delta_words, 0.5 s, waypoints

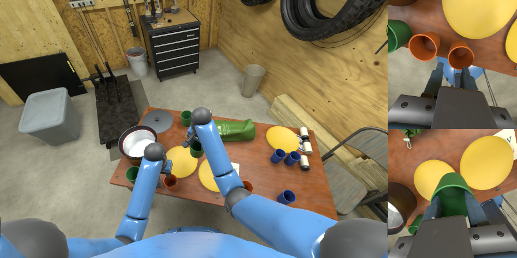R 19 688 410, -3 100 7, 87 6 -49, 48. L -143 764 289, 0 100 0, 100 0 -9, 35. Base. Head 0 54. Camera 927, 0 81 59, 100 0 0

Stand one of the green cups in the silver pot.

R left 1 away 1 open 3 L away 1 tipaway 0 B551505609
